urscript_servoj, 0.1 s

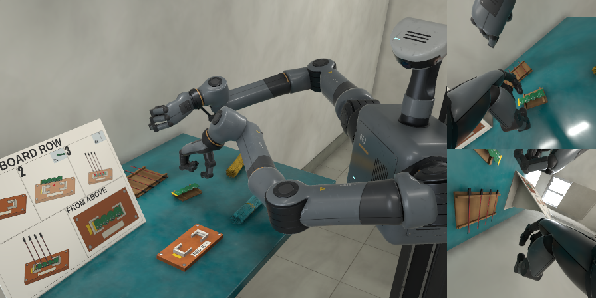R joints -2 98 -14 100 -14 6 23, 639 -459 185, 86 -41 -32, 39 91 -12, 6, tips 17 30 108, 25 62 109, 6 44 75, -13 40 67. L joints 78 0 -68 78 43 -71 54, 511 -292 81, 1 0 -100, -78 63 0, 17, tips 17 -23 108, 26 -69 109, 6 -44 75, -13 -40 67. Torso joints 543. Camera 636 983 764, -14 -90 -42, -99 13 5
servoj([-0.0387, 1.7111, -0.2429, 1.7422, -0.2407, 0.1086, 0.4081]) # right
rq_move(238) # right
set_thumb([0.017, 0.030, 0.108]) # right
set_index([0.025, 0.062, 0.109]) # right
set_middle([0.006, 0.044, 0.075]) # right
set_ring([-0.013, 0.040, 0.067]) # right
servoj([1.3675, 0.0038, -1.1929, 1.3647, 0.7550, -1.2462, 0.9476]) # left
rq_move(210) # left
set_thumb([0.017, -0.023, 0.108]) # left
set_index([0.026, -0.069, 0.109]) # left
set_middle([0.006, -0.044, 0.075]) # left
set_ring([-0.013, -0.040, 0.067]) # left
set_torso([0.543])

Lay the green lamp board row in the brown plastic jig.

servoj([0.0854, 1.7200, -0.4008, 1.7147, -0.1673, 0.1337, 0.4991]) # right
set_thumb([0.017, 0.030, 0.107]) # right
set_ring([-0.013, 0.040, 0.066]) # right
servoj([1.3674, 0.0037, -1.1928, 1.3638, 0.7553, -1.2454, 0.9467]) # left
rq_move(211) # left
set_thumb([0.017, -0.023, 0.107]) # left
